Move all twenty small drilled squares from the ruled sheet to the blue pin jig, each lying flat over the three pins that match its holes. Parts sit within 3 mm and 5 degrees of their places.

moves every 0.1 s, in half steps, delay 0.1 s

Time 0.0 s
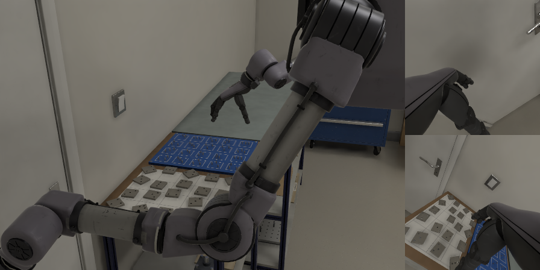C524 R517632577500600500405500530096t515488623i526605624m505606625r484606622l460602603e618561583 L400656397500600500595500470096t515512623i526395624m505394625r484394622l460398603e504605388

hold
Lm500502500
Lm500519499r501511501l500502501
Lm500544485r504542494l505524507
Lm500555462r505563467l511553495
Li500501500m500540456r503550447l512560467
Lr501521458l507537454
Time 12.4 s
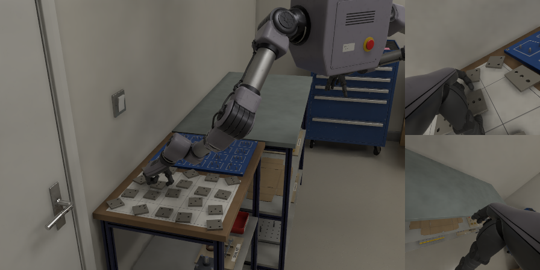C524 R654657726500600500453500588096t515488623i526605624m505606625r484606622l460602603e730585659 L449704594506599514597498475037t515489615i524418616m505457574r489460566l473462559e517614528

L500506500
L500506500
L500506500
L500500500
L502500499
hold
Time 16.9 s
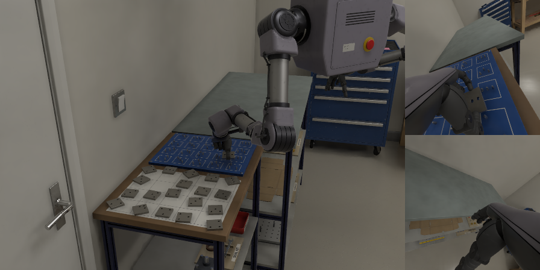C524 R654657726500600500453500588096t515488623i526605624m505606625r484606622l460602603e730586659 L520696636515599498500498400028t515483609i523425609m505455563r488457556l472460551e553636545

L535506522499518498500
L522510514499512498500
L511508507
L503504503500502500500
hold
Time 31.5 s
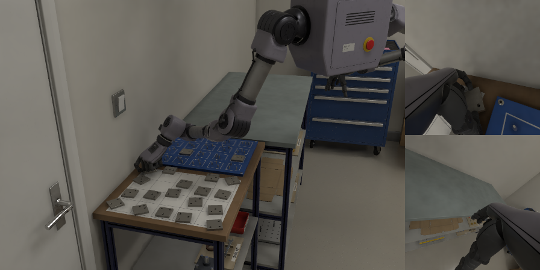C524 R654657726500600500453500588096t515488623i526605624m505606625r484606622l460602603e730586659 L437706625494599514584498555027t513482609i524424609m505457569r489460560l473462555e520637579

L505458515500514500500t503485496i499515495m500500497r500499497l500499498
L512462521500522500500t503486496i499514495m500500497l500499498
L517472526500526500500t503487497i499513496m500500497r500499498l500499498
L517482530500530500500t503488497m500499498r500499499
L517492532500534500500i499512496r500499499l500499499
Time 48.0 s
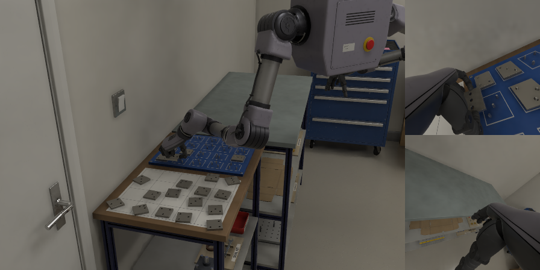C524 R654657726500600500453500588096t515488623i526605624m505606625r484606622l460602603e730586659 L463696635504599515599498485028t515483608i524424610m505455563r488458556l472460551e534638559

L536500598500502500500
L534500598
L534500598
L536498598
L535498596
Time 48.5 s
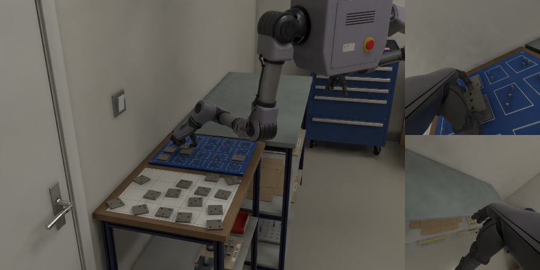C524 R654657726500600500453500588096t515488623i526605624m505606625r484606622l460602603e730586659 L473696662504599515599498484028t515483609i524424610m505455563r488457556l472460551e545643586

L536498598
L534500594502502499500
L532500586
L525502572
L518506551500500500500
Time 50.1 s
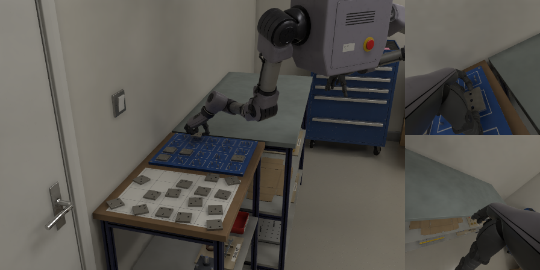C524 R654657726500600500453500588096t515488623i526605624m505606625r484606622l460602603e730585659 L485699696505599514599497485028t515483609i524424610m505455563r488457556l472460551e550636618

L500510500
L500510500
L500508500
L500510500
L500510500
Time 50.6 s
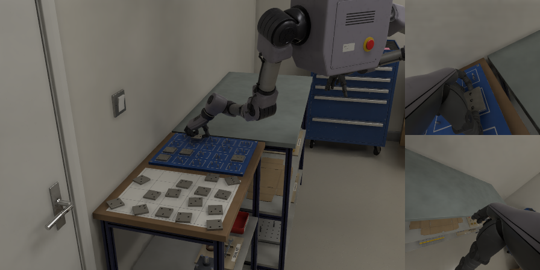C524 R654657726500600500453500588096t515488623i526605624m505606625r484606622l460602603e730585659 L485702697505599513599497485028t515483609i524424610m505455563r488457556l472460551e549636618

L500508500
hold
hold
L500498500t502490498i499510497
L500494500t501496499i500504499
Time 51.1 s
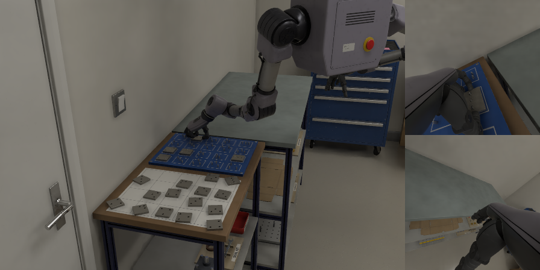C524 R654657726500600500453500588096t515488623i526605624m505606625r484606622l460602603e730585659 L485704697505599513599497485028t515483609i524425610m505455563r488457556l472460551e548636619

L500492500t500501500i500500501
L500488500503502501500i500499500
L500482500t500501500
L501478497503502501500t500503501i500498501m500501503r500501502l500501502
L496474493t500505504i500494506m500500506r500501505l500501504
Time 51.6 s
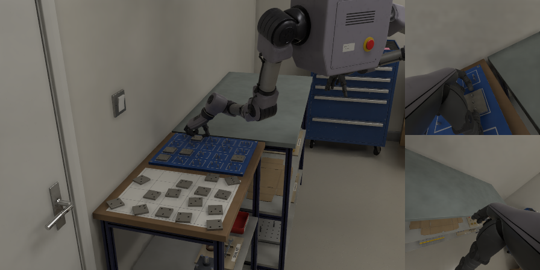C524 R654657726500600500453500588096t515488623i526605624m505606625r484606622l460602603e730585659 L485700696505599515599498484030t514484609i524423610m505455563r488457556l472460551e549636618

L490474482500496500500t500505506m500500506r500501505l500501504
L479484465500488500500t501503504m500500506r500501505l500501505
L471494446500480500500t501501502m500501505r500501505l500501504
L461498429500474500500m500501504r500501504l500501504
L455500418500470500500r500501503
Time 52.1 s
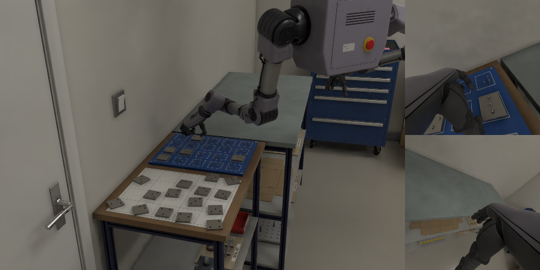C524 R654657726500600500453500588096t515488623i526605624m505606625r484606622l460602603e730585659 L480696687503599516600498495037t515490615i524418616m505457572r489459564l473462558e549638612

L449500414500468500500
L452500415498470501500m500500501
L452500415498470501500
L452500415500470500500
L452500415500470500500
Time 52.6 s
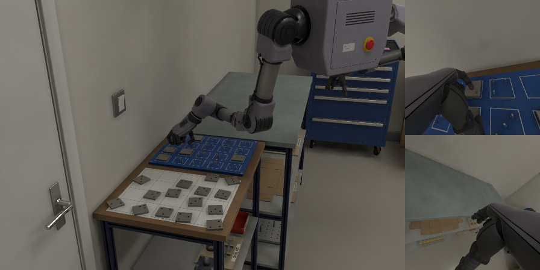C524 R654657726500600500453500588096t515488623i526605624m505606625r484606622l460602603e730585659 L466696664498599516597498523037t515490615i524418616m505457574r489460566l473462560e543642599

L451500413498468501500
L452500415498470501500
L452500415497470499500
L451500413500468500500
L452500415500468500500
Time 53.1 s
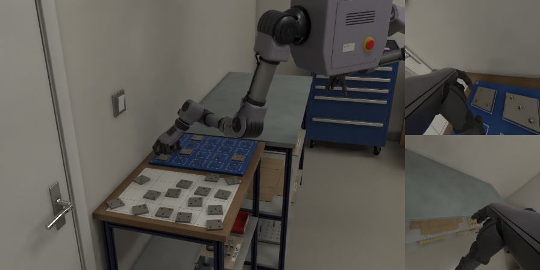C524 R654657726500600500453500588096t515488623i526605624m505606625r484606622l460602603e730585659 L453696641494599515586498550037t515490615i524418616m505457574r489460566l473462560e532641586

L452500415498470501500
L451498418498470501500
L452500415500470500500
L452500415500470500500
L459502423497472499500
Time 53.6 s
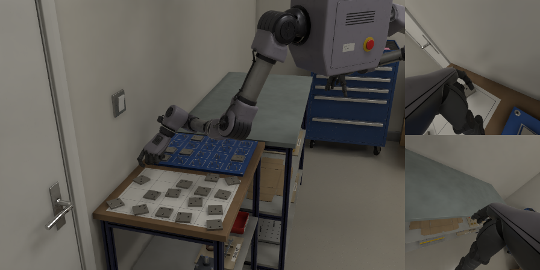C524 R654657726500600500453500588096t515488623i526605624m505606625r484606622l460602603e730585659 L439696617490599513568498573037t515490615i524418616m505457574r489460566l473462560e520637573

L463506436497476499500
L474518456500484500500
L484526472500490500500
L494520487
L497508497
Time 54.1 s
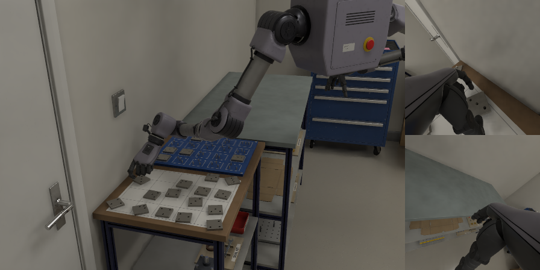C524 R654657726500600500453500588096t515488623i526605624m505606625r484606622l460602603e730585659 L432700604489599510555498583037t515490615i524418616m505457574r489460566l473462560e513633569

hold
hold
hold
L500514500500498500500
L500528500
L501526502
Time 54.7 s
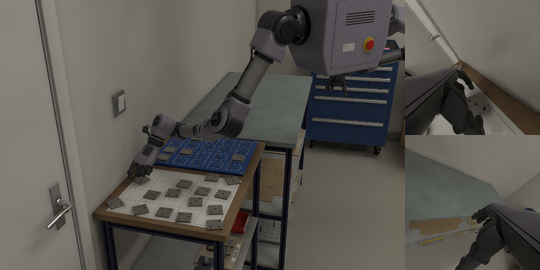C524 R654657726500600500453500588096t515488623i526605624m505606625r484606622l460602603e730585659 L431702604488599510555498584037t515490615i524418616m505457574r489460566l473462560e513633571

L501518502t500498498i500502498
L500514500t500495494i500505494
L502518499t500495494i500505494
L503520501t500495496i500505496
L503520501t500500501i500502500
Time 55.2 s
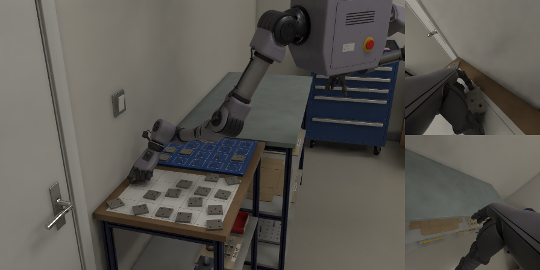C524 R654657726500600500453500588096t515488623i526605624m505606625r484606622l460602603e730585659 L431707604488599510554498584031t516485609i524422610m505457574r489460566l473462560e514634574

Lt500491500i499509499m500500498r500500499l500500499
L506516498t502482497i499517495m500500497r500500497l500500497
Lt503474494i498523491m500500497
Lm500500497r500500497l500500497
L507504496t503476494i498522492m500500497r500500497l500500498
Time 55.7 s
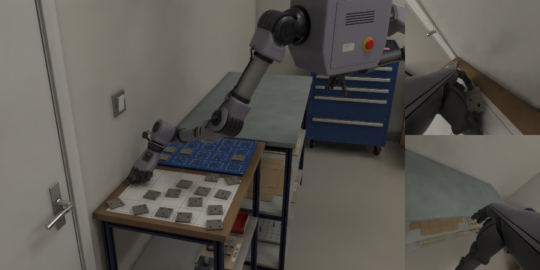C524 R654657726500600500453500588096t515488623i526605624m505606625r484606622l460602603e730586659 L430707605488599511555498584027t514483608i524425608m505457572r489460563l473462557e514634575

L508492497498498501500t503478495i498520493m500500497l500500498
L511476502t503480495i499519493m500500497r500500497l500500498
L513460514500496500500t504482496i499517494m500500497l500499498
L524456528500490500500t504484496i499515495m500500497r500499497l500499498
L540462543500486500500t503486496i499514495m500500497l500499498
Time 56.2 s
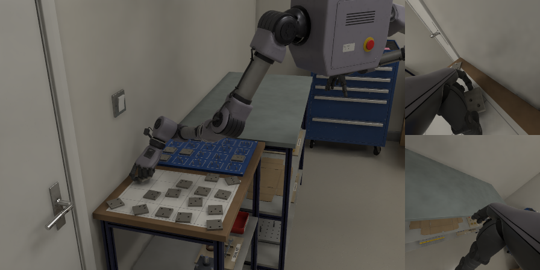C524 R654657726500600500453500588096t515488623i526605624m505606625r484606622l460602603e730585659 L433703605488599510553498585027t513482609i524425609m505457567r489460559l473462554e514634572

L556474559500482500500t503487497i499513496r500499498l500499498
L563484565500480500500m500499498r500499499
L568492570499478498500t502488497i499512496r500499499l500499499
L568496570499478498500m500499499r500499499
L566498568500480500500r500499499
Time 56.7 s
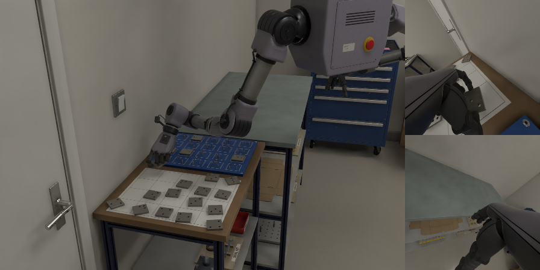C524 R654657726500600500453500588096t515488623i526605624m505606625r484606622l460602603e730586659 L448696620486599508538498593028t514483608i524424609m505456563r488458556l472460551e522638584

L566500568500480500500
L559502560500480500500
L549502551500484500500
L536506536499488498500
L522510522
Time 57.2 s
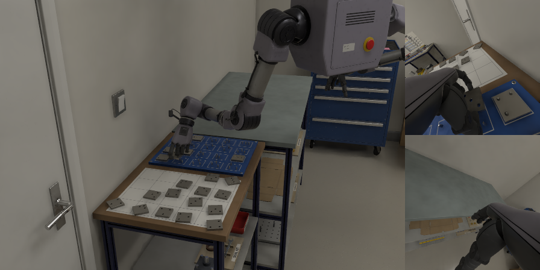C524 R654657726500600500453500588096t515488623i526605624m505606625r484606622l460602603e730586659 L465696637485599505520498598028t514483608i524424609m505455563r488457555l472460551e532639601

L510508509500496500500
L504504505
L501500502
hold
hold
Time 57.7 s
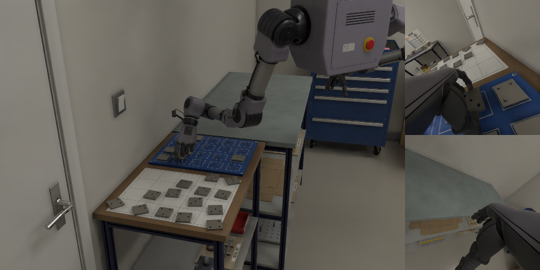C524 R654657726500600500453500588096t515488623i526605624m505606625r484606622l460602603e730585659 L468698640485599504516498599028t514483608i524424609m505455563r488457555l472460551e534638604

hold
hold
L496502501502496499500
L495504504501492497500
L497506503
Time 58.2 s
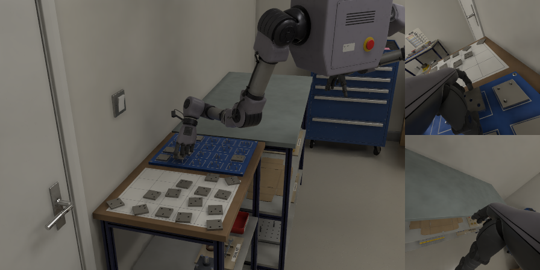C524 R654657726500600500453500588096t515488623i526605624m505606625r484606622l460602603e730585659 L468699640485599505514497599028t514483608i524424609m505455563r488457555l472460551e533638604

L499506503
L502508499
L500508500
L500510500
L500510500
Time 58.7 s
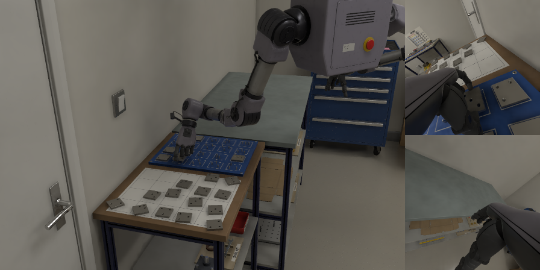C524 R654657726500600500453500588096t515488623i526605624m505606625r484606622l460602603e730585659 L467701641486599504513497599028t514483608i524424609m505455563r488457555l472460551e532638606

L500510500
L500510500
L500510500
L500508500
L500504500
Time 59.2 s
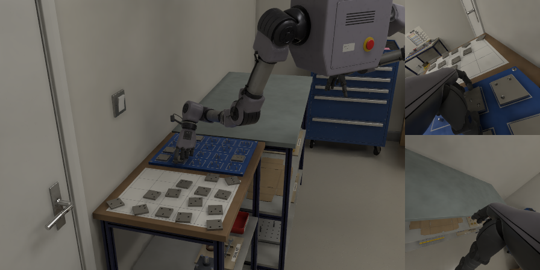C524 R654657726500600500453500588096t515488623i526605624m505606625r484606622l460602603e730585659 L467704641486599504513498599028t514483608i524424609m505455563r488457555l472460551e532637607

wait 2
L500500500t501494499i499506498
L500496500t499500500i500501500
L500492500t500501500i500499500
L500488500498502501500
L499482498499506503500t500501500i500499500
